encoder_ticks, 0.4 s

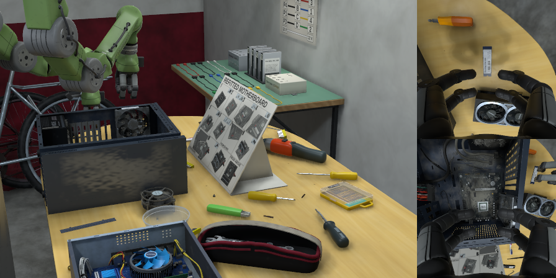R joints -19 2 29 85 121 157 79, 467 -30 242, -3 13 -99, 55 83 9, 36, tips 18 -26 130, 18 26 131, -18 26 131, -18 -26 131. L joints 5 14 16 54 148 101 11, 534 237 65, -1 0 -100, 68 73 0, 34, tips 18 25 131, 18 -24 130, -18 -24 130, -18 24 131. Torso joints 842. Base. Camera -779 -1445 759, 72 61 -34, 64 -76 -2
1833,2075,2382,3018,3425,3829,2942,36,18,-26,130,18,26,131,-18,26,131,-18,-26,131,2103,2207,2228,2663,3737,3201,2170,34,18,25,131,18,-24,130,-18,-24,130,-18,24,131,842,0,0,2048

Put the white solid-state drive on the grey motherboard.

1833,2076,2382,3018,3424,3830,2942,36,18,-26,130,18,26,131,-18,26,131,-18,-26,131,2106,2230,2192,2634,3765,3140,2220,34,18,25,131,18,-24,131,-18,-24,131,-18,24,131,842,0,0,2048
